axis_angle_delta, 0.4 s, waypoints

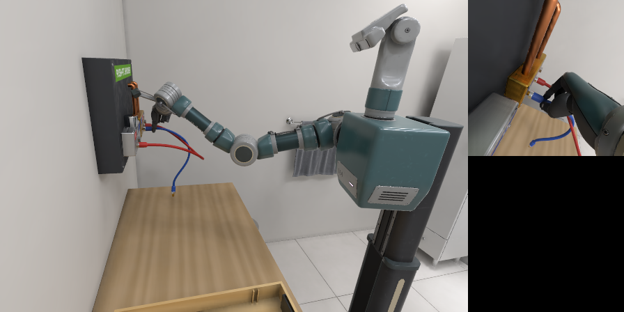R 756 -333 372, 30 -18 -94, 26 -93 26, 0, tips 15 40 124, 16 55 126, 6 45 63, -10 42 56, -22 42 51. Base. Camera 416 648 635, 1 -94 -34, -100 -3 6

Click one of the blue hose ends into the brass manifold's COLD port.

position: 1.4 1.7 -0.2; rotation: 0.08 -0.66 0.75 0.6; gripper: 0.0; thumb: 1.0 5.1 -3.9; index: 1.4 -5.0 -4.5; middle: 0.0 0.0 0.0; ring: -0.1 0.0 0.0; little: 0.1 -0.1 0.0
base: 0.0 0.0 -0.1
